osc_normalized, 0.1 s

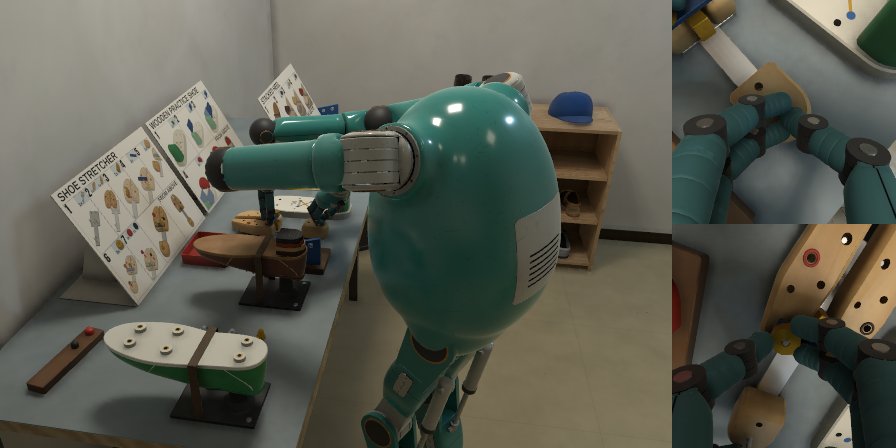R 493 78 54, 0 0 -100, 83 -55 0, 12, tips 0 -16 145, 12 12 146, -12 14 147. L 376 -1 61, 55 -17 -82, -29 -96 0, 0, tips 0 6 145, 12 -3 146, -12 -2 145. Base. Camera -641 1038 834, 60 -64 -48, -73 -68 0

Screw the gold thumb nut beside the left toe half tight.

[0.001, -0.002, -0.001, 0.002, 0.001, -0.009, 1.00, 0.000, -0.023, 0.017, 0.000, 0.018, 0.011, 0.000, 0.014, 0.004, 0.000, 0.000, 0.000, 0.000, 0.000, 0.000, 1.00, 0.000, 0.000, 0.000, 0.000, 0.000, 0.000, 0.000, 0.000, 0.000, 0.000, 0.000, 0.000]
